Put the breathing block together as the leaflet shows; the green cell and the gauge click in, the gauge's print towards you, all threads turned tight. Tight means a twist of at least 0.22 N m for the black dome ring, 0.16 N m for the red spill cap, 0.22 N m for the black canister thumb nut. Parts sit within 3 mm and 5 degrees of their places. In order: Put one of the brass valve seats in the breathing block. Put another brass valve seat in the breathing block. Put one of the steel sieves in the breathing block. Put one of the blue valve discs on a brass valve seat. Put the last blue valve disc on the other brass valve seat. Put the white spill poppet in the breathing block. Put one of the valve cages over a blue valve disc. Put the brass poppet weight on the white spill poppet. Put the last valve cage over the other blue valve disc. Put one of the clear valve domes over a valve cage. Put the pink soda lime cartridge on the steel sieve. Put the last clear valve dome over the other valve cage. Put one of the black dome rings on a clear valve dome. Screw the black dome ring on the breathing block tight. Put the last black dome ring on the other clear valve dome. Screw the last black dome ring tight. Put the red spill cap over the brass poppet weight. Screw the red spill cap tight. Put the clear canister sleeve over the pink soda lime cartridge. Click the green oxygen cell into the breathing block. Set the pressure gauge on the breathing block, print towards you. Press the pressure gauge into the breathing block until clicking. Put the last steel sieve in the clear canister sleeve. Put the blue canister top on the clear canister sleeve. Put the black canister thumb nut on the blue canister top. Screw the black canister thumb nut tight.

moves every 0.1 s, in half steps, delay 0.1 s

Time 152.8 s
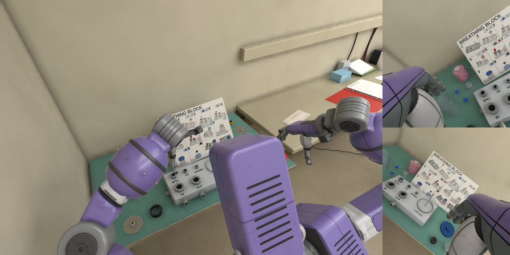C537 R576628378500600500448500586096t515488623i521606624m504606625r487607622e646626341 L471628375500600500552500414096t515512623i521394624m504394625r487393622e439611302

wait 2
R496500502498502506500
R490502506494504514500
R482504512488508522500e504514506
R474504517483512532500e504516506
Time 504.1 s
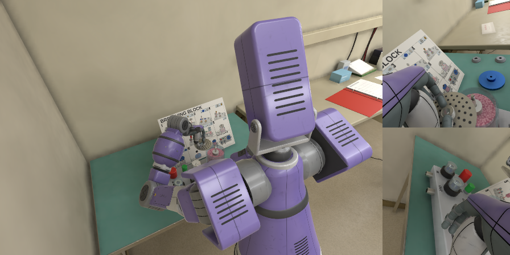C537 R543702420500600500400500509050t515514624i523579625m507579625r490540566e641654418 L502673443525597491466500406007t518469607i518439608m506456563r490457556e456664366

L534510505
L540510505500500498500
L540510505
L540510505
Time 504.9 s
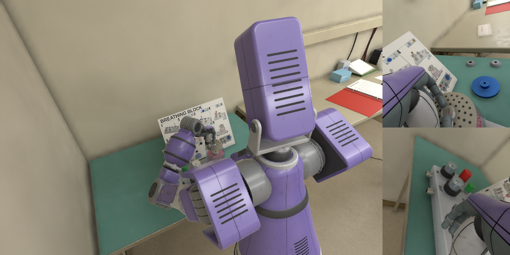C537 R543702420500600500400500509050t515514624i523579625m507579625r490540566e641654418 L516678445526596491466500406007t518469607i518439608m506456563r490457556e463668370

L502540500
L500542500
L500536500
L500528500
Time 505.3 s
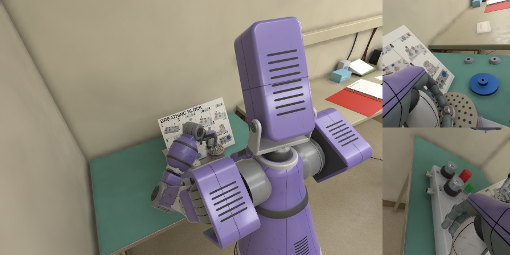C537 R542702420500600500400500509050t515514624i523579625m507579625r490540566e641654418 L518686445526596491466500406007t518469607i518439608m506456563r490457556e465671367

L500516500
hold
hold
R510502520500506500500 Lt500497498i501505498
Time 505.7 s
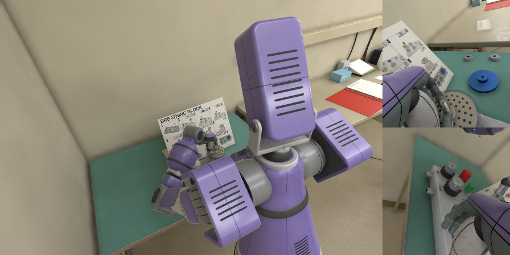C537 R543702420500600501400500509050t515514624i523579625m507579625r490540566e641654418 L518689445526596491466501406007t518469607i518439608m506456563r490457556e465672366

R521504544500514500500 Lt499500500i500501500
R533508569500522500500 Lt500501500i500499500
R540510585500526500500 Lt500502500i500498500
R546510599500528500500 Lt500503500i500497500
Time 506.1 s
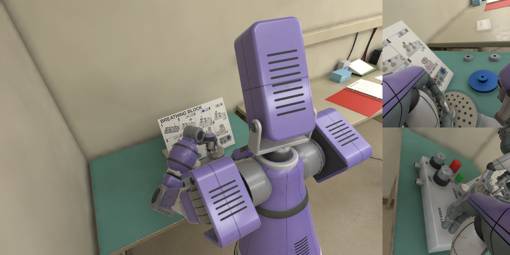C537 R547703430500600500402500519050t515514624i523579625m507579625r490540566e644651417 L518689445526596491466501406008t518470607i518438608m506456563r490457556e465672366

R548512603500530500500 L500498500t500504501i500497500
R550512607500532500500 L500480500t499507500i499492500m500501504r500501504
R548512603500532500500 L498460500t499505500i499494500m500500506r500502506
R548510601500530500500 L490440496500498500500m500500506r500503507
